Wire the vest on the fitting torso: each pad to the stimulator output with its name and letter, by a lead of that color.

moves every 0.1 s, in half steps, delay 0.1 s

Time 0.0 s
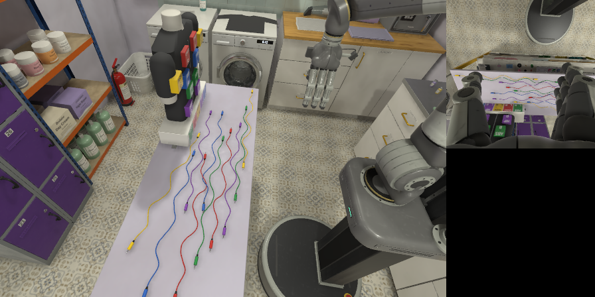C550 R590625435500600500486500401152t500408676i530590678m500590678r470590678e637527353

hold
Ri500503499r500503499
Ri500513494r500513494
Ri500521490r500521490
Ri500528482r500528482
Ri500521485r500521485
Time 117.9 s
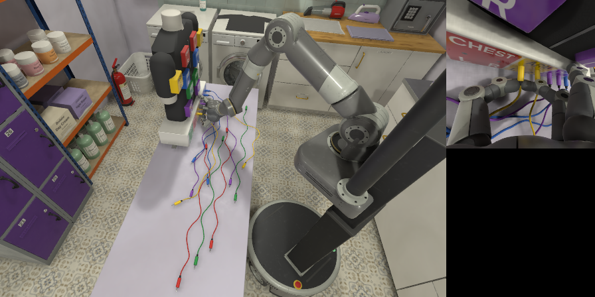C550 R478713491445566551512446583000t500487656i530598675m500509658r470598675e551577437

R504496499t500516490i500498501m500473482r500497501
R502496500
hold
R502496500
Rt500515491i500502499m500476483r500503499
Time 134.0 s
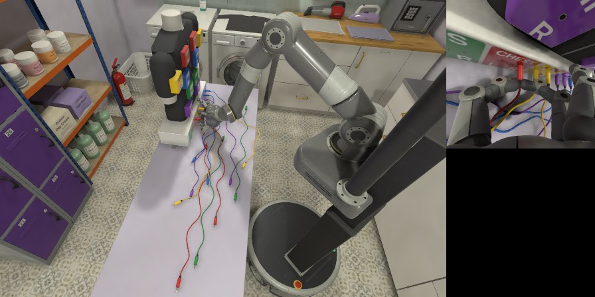C550 R477712480445566551511445583001t500485657i530606671m500509660r470605671e548575431

Ri500511491m500508501r500513490
Rm500503500r500507494
Rt500499500r500503497
R505494495498502500500i500502498m500499500
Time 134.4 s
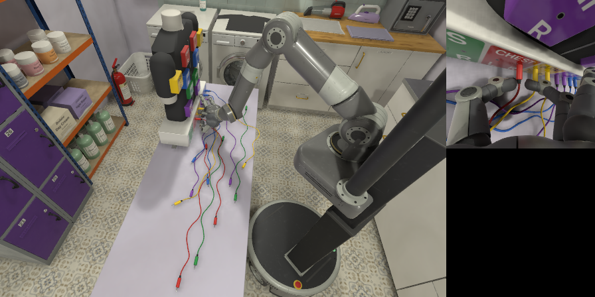C550 R478712481445566551511445583014t500481658i530622660m500518660r470622659e548574431

R516486487498506502500t500501500
R526478470497516505500r500503497
R531474451491530508500
R526476437490540510500
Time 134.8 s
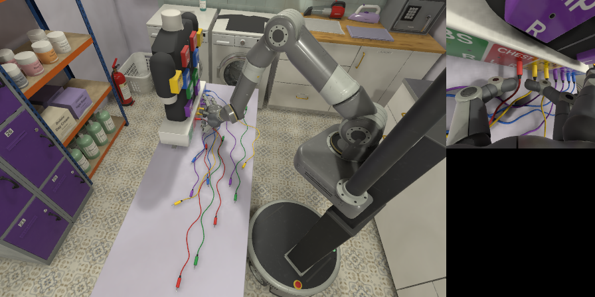C550 R481710477446566553517447583013t500480658i530624657m500517660r470622660e549571428

R518484431490544510500
R512494430490546510500
R507498433490548510500
R503500434490548510500
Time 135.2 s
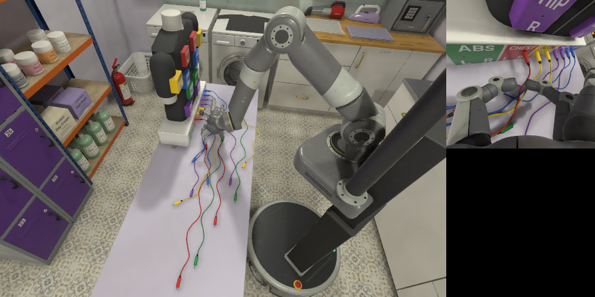C550 R485706463459566563547456577013t500481658i530625657m500517660r470622659e545566414

R499502437490546510500
R500504441488546509500
R498504443488546511500
R497504446490546510500
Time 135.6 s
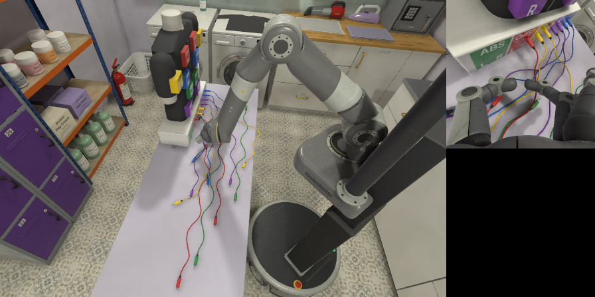C550 R486706450477569568574467559013t500481658i530625657m500517660r470622659e541567402

R497504447490546510500
R500504449488546511500
R502504453488546511500
R501508455489540508500
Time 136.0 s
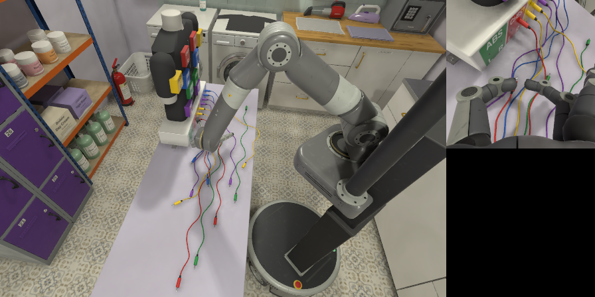C550 R486707438494574567592478531013t500481658i530625657m500517660r470622659e538569396

R501514457491530506500
R504516471495520505500
R504508489
R502500498500502500500
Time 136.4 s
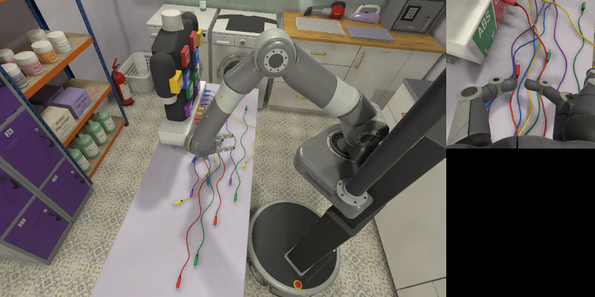C550 R487709429506578563598485509013t500481658i530625657m500517660r470622659e536572394

hold
hold
R501528496500498500500
R502554489
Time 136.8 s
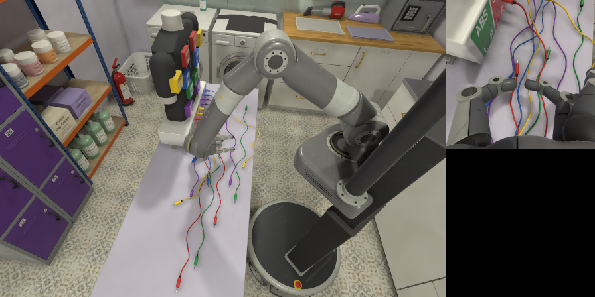C550 R487710429506578563599485508013t500481658i530625657m500517660r470622659e536573394

R502554491500498500500
R500534502
R499516515
R499506523
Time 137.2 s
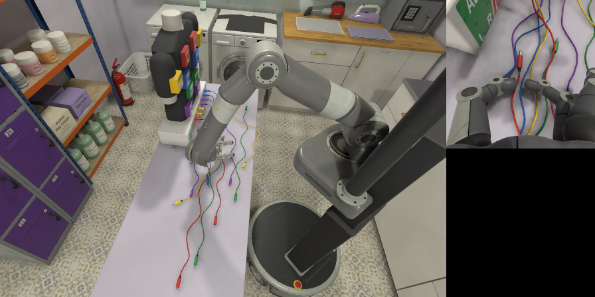C550 R487719428506577563598485509013t500481658i530625657m500517660r470622659e532580392

R497502527
R498502531
R498502531t500499500
R500502529
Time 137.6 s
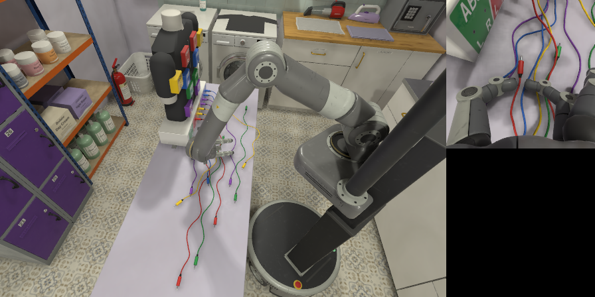C550 R487720433505578563598486510012t500481658i530625657m500517660r470622659e532580395

R500502520
Rt500499501
hold
hold
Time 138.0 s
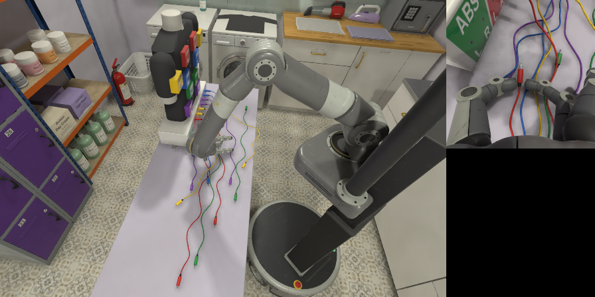C550 R486720437505578563598486510012t500481657i530625657m500517660r470622659e532581397

R501502504t500504501m500495500r500503497
R501504506
Rt500505500m500495500
R503504504t500504500m500495500
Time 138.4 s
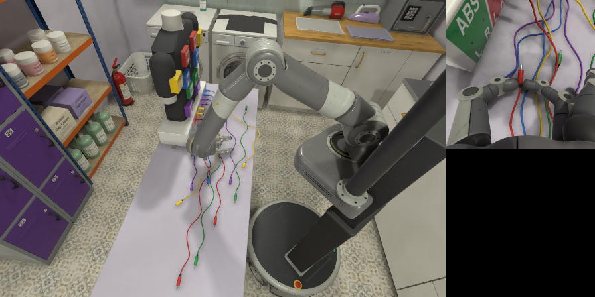C550 R486720437505578563599486510006t500484658i530625657m500513660r470622659e532581397

Rt500504500m500495500
Rt500502498i500499501m500495497r500502498
Rt500510494i500494505m500483490r500499501
Rt500516489i500493506m500474481r500496504
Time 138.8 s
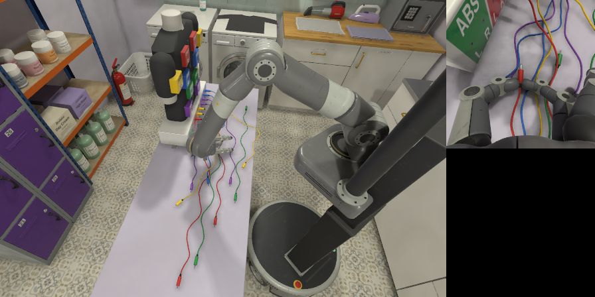C550 R486720437505578563599486510004t500485659i530624657m500512661r470622660e532581397

Rt500518488i500492506m500471479r500492506
R502502502i500492506r500490508
R502492502t500519488i500492506r500492506
R502480502i500492505r500492506
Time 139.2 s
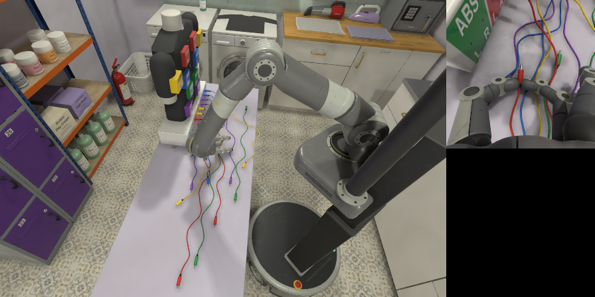C550 R486720437505578563598485510004t500485659i530616664m500512661r470619662e532581397

R500462502t500519487i500492505r500492506
R500454500t500519487i500492505r500497502
R500468500i500492505m500471479
Ri500492505
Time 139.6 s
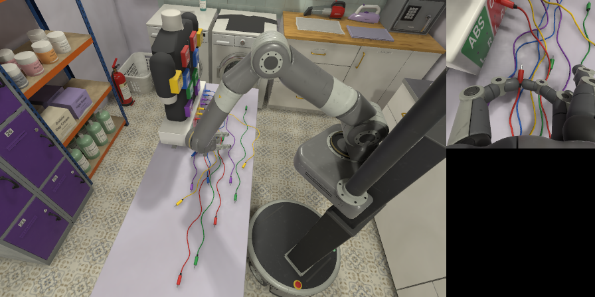C550 R487712437505578563598486510003t500485659i530606671m500512661r470608670e535575398

Ri500492504r500499501
R500500500r500497502
R502496502500498500500
R504486518503484495500i500497501r500499500
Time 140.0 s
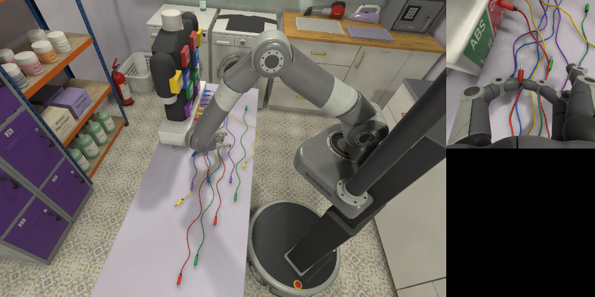C550 R487712437505578563598485510003t500485659i530597675m500512661r470607671e535574398

R505478534507470492500
R510480539508462490500r500499500
R512486536510458488500r500496502e517478515
R511492534510456488500r500494503
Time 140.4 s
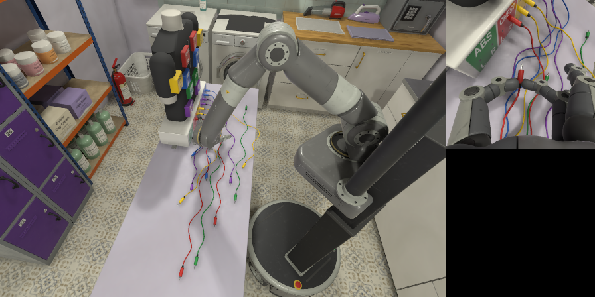C550 R488708444495574567592478531003t500485659i530595676m500512661r470605671e538570399

R510494537510454490500
R510494537510456490500r500495502
R507496535508456488500r500496502
R503498536508456488500r500495502
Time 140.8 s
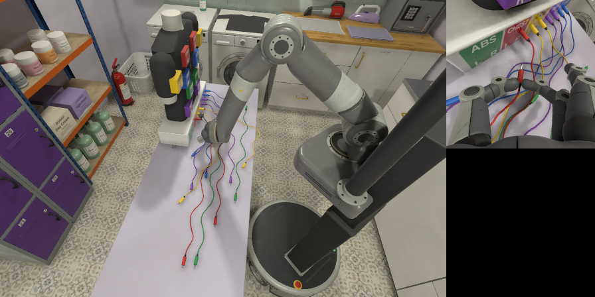C550 R489706452479571567574467558003t500485659i530594676m500512661r470599675e541567402

R503500534510456488500
R499502533510456490500
R492502532510454490500
R488504533508454490500
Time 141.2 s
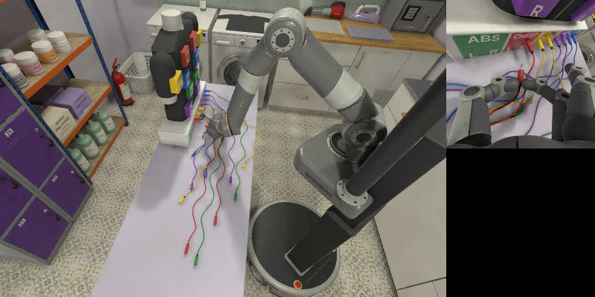C550 R489707459465569563551457575003t500485659i530594676m500512661r470595676e544565409

R486506530508456488500
R483508524510456488500
R478508521508458490500
R475510515505470493500
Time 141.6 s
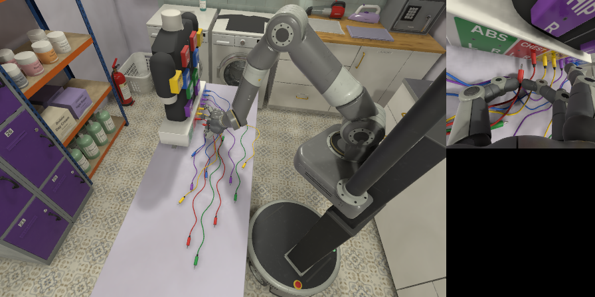C550 R485708465450569552515447584003t500485659i530594676m500512661r470595676e547566418

R472510514504482497500
R481506506
hold
hold
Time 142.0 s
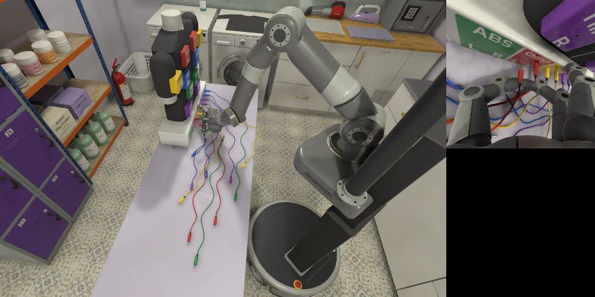C550 R480710467446569548504445584003t500485659i530594676m500512661r470595676e548569423

hold
R494500501500498500500
R488500500498496500500t500520486m500470478
R490502500
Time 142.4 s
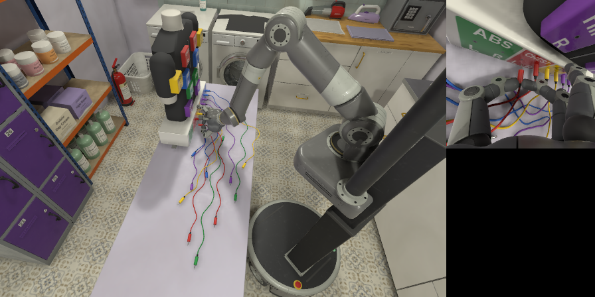C550 R480710467445569547504445584003t500485659i530594676m500512661r470595676e548569423

R494500501500498500500
R492498502
R490498502
R490500502
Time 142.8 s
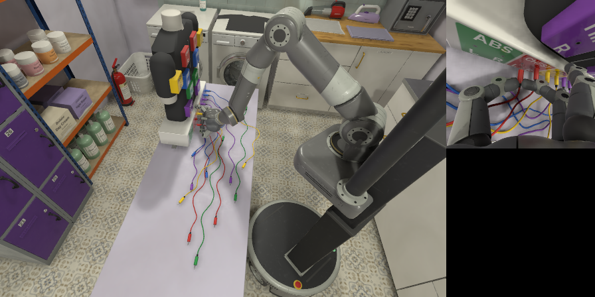C550 R478710467444569546502446584003t500485659i530594676m500512661r470595676e548569424

R490500502
R490500502
R486500501
hold
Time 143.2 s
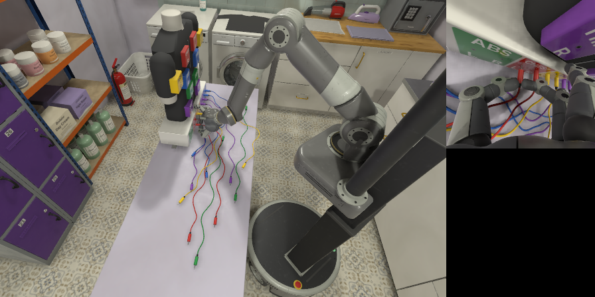C550 R476710468445569546502446584003t500485659i530594676m500512661r470595676e547570423

hold
R498498500
R500498500
R500500500
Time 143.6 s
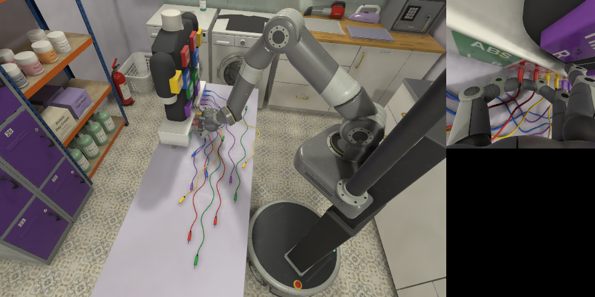C550 R476710468445569546502446584003t500485659i530594676m500512661r470595676e547570423

hold
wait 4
R500502500
hold
hold
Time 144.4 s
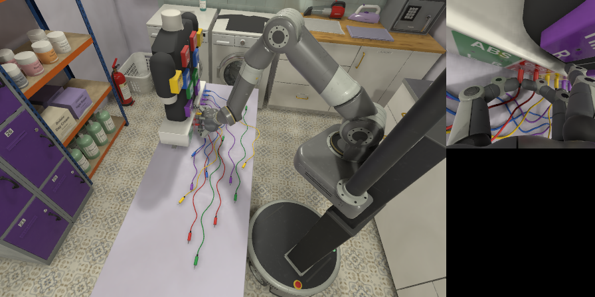C550 R476710468444569546502446584003t500485659i530594676m500512661r470595676e547570423

hold
Rt500511493m500483490
Rt500499500m500499500
Rt500498500m500501500
Rt500497500m500503500
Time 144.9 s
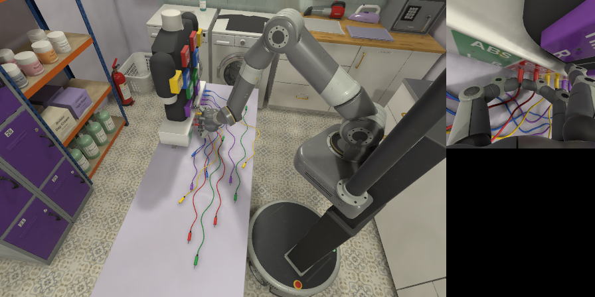C550 R476710468444569546503446584004t500484659i530594676m500511661r470595676e547570423

Rt500496500m500505500
Rt500495500i500509496m500506500r500509496
Rt500498499i500517491r500517491
Ri500517491m500502499r500517491
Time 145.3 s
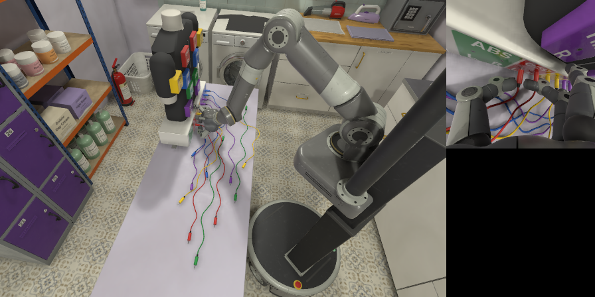C550 R476710468444569546502446584013t500480659i530598675m500516661r470599675e547570423

Ri500516490r500516489
Ri500515489r500514490
R502502500500502502500i500512491r500512491
R505506503501506504500
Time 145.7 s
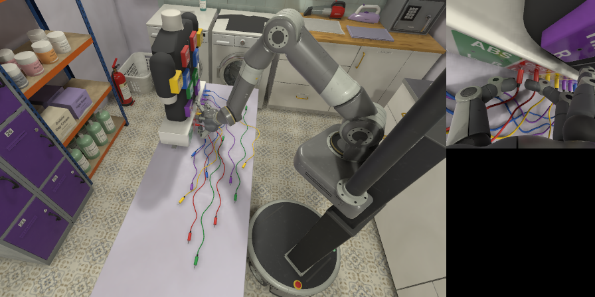C550 R476710468444569546503446584014t500480658i530619662m500517660r470619662e547570423

R505510505501508506500i500503497r500503497
R506512507501510506500i500503498r500502498
R505510505501508506500i500503497r500503497
Ri500503497
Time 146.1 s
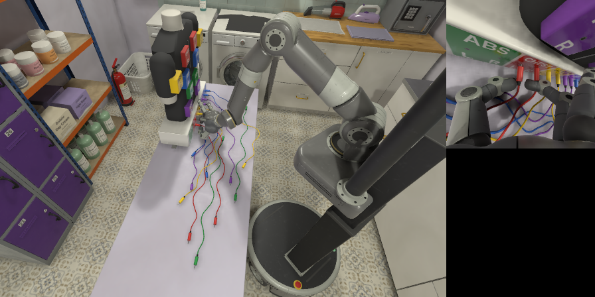C550 R477712469445567550509446583014t500480658i530622660m500517660r470621660e545573424

Rt500501500r500504496
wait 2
Rt500505500m500495500r500503497
hold
Rm500495500r500503497
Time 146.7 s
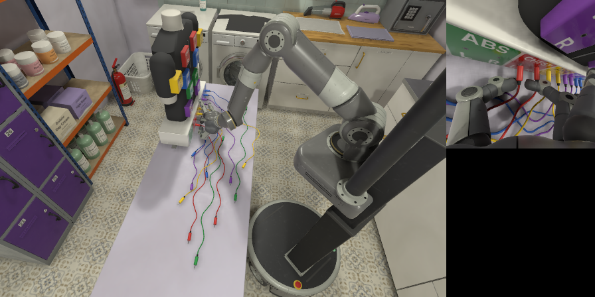C550 R477713469444566551511445583012t500481658i530625657m500517660r470622660e545573424

Rt500498500m500495500
Rm500495500
Rt500502498i500499501m500496497r500503497
Rt500509495i500493506m500490493r500499500
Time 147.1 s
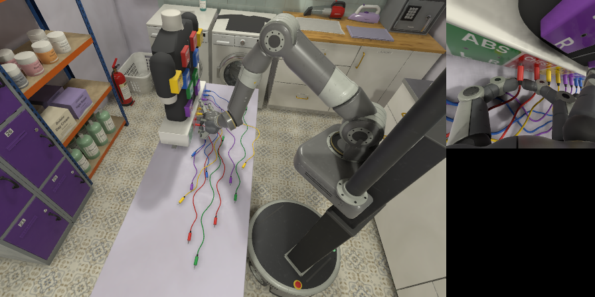C550 R477713469444566551511445583005t500483658i530625657m500511660r470621660e545573424

Rt500511494m500489492r500495504
Rt500510495i500493506m500488493r500493505
R498500500i500492506r500494504
R494500501i500492506m500487493r500496503
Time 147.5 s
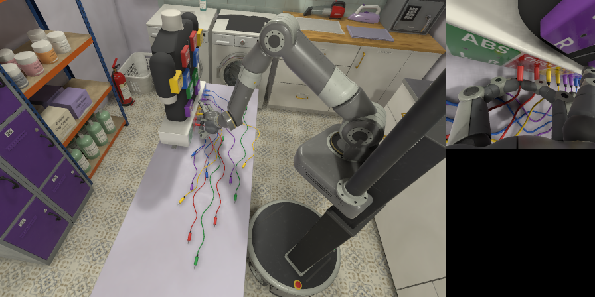C550 R477713469444566551511445583001t500485657i530619662m500510659r470613667e545573424

R488498500t500509495i500492506
R480498500t500511494i500492505m500484490r500502499
R475500499500500500500t500513493i500492505m500481488
R473500499t500514492i500493504m500478486
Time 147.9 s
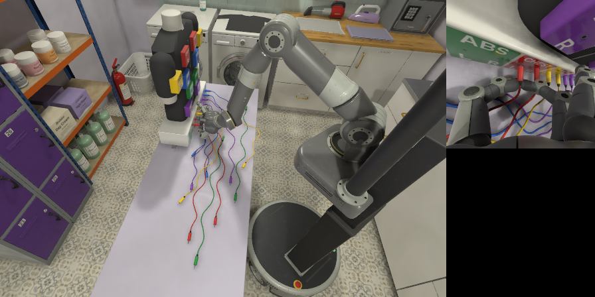C550 R476713469445566551511446583000t500486656i530610669m500510658r470608670e545574424

R475500499t500516491i500493504m500476484
R475498499t500517491i500494503m500474483
Ri500495503r500499500
R483496497i500496502
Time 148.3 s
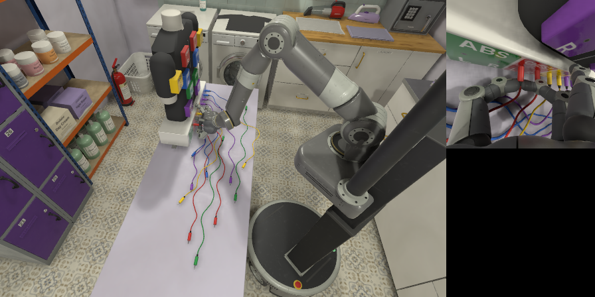C550 R475713469445566551512446583000t500487656i530601674m500510657r470608670e544575423

R498494498i500497501r500499501
R504496499t500516490r500495503
R504496501
Rt500517489i500498501m500473481r500498501
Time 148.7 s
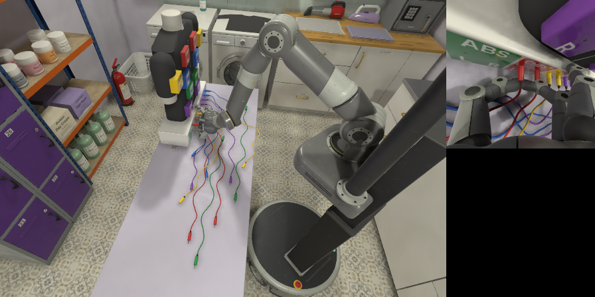C550 R475713469444566551511446583000t500487657i530597676m500510659r470608670e545574424

Rr500499501
R502498500r500499501
R502498502r500499500
Rr500502499
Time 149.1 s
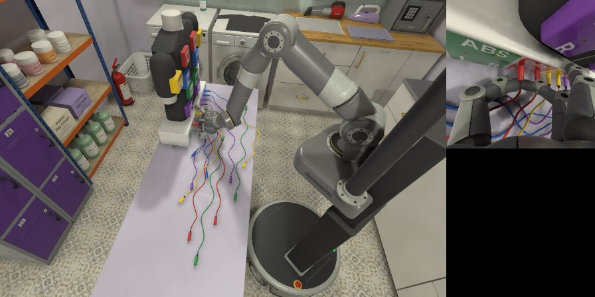C550 R475713469445566551511445583000t500487657i530595676m500510659r470604673e545574424

R502498500t500512492i500508496m500480487r500508495
Rt500502498i500517491m500495496r500512492
Rt500494501i500528482m500506501r500516487
Rt500494501m500508501
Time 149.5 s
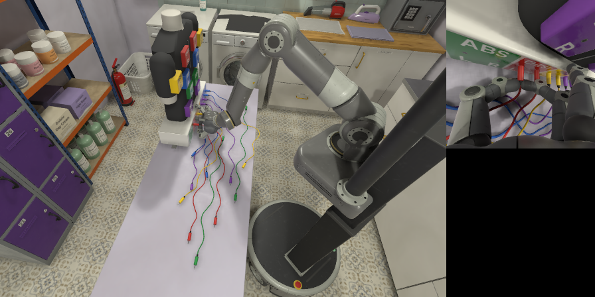C550 R475713469445566551511445583000t500487657i530601673m500510659r470609669e545574424

Rt500494501i500512491m500508501r500512490
Ri500506495m500505501
Rt500499500m500501500
R502498500r500506494
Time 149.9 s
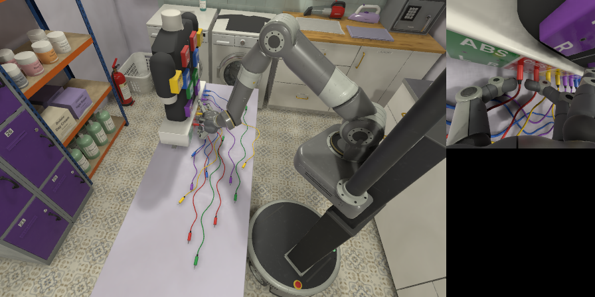C550 R476713469445566551511445583012t500481658i530622659m500517660r470618663e545573424

R514488497498504500500m500499500r500505496
R527476494496510503500
R543462501495524507500r500505496
R560454512494538509500r500504496
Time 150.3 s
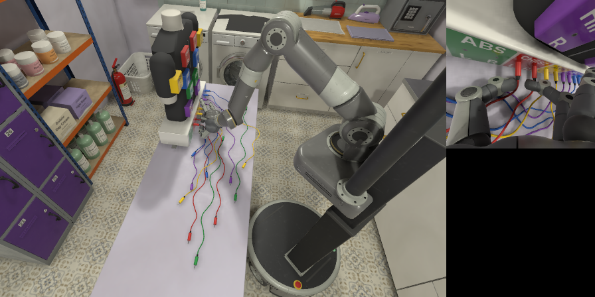C550 R479710469446566552515447583013t500481658i530623658m500517660r470621660e546570423

R568456525494546509500r500502498
R570464534492548510500
R570476541492548510500
R569484545492548510500
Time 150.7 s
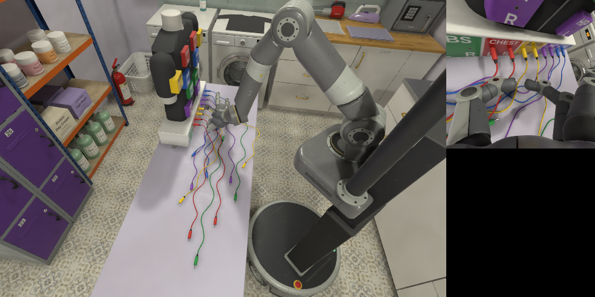C550 R491702473457565562541452578013t500480658i530623658m500517660r470624657e551562418

R569494545492548510500
R567498547492548512500
R563504548492548512500
R563508548492548510500
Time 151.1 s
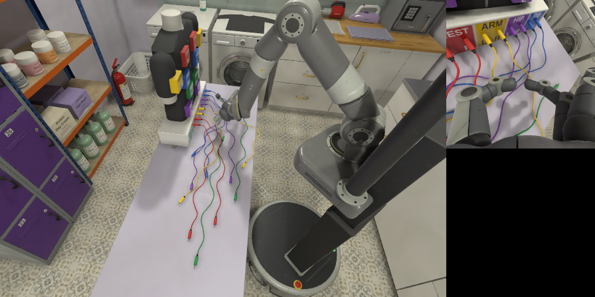C550 R509699484478567570573464558013t500481658i530623658m500517660r470624657e554559418

R561512547492548510500
R558514545492546510500e503510524
R558518543492546510500e504512530
R556520545492548510500
